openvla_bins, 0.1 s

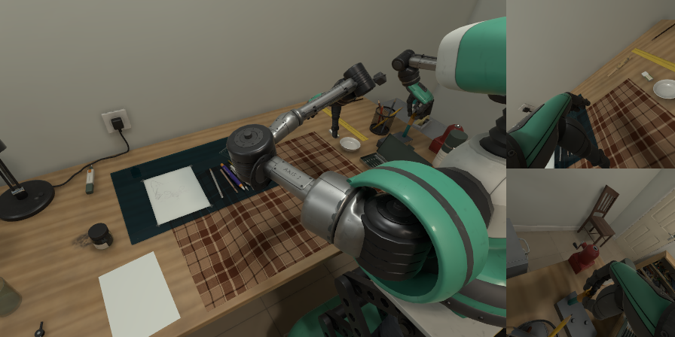R 622 -209 1111, -1 72 69, 85 37 -38, 9, tips 15 35 124, 24 58 125, 6 59 124, -10 43 56, -22 42 51. L 217 -139 897, -1 73 68, 48 61 -64, 96, tips 15 12 123, 21 -106 124, 4 -106 125, -13 -107 122, -28 -104 102. Base. Camera 738, 1 -73 -68

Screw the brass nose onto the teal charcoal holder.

128 128 128 127 142 141 0 127 125 129 128 130 129 128 130 128 128 128 128 128 128 128 128 128 128 128 128 128 255 128 128 128 128 128 128 128 128 128 128 128 128 128 128 128 128 128 128
